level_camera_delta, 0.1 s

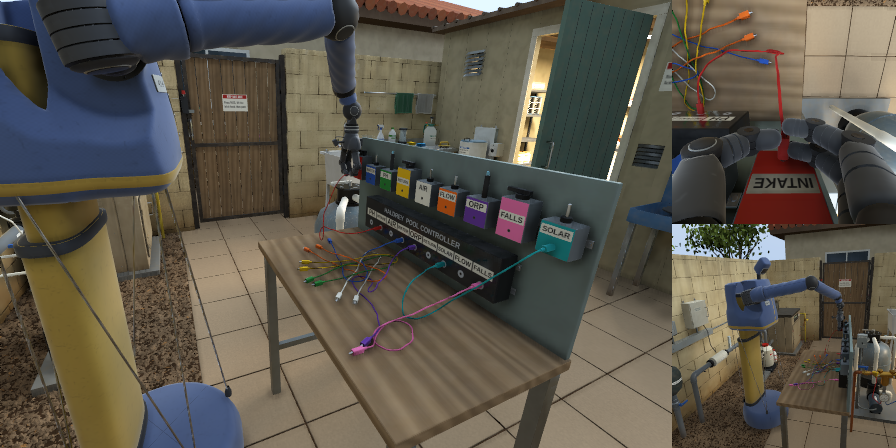R 67 283 1437, 1 100 1, -38 -1 93, 3, tips 0 -15 158, 15 7 161, -15 15 161. Base. Camera 550, 1 33 94, 100 -2 0

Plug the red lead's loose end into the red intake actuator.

R510498505502500497498t500520487i500483489m500481489 B500500500
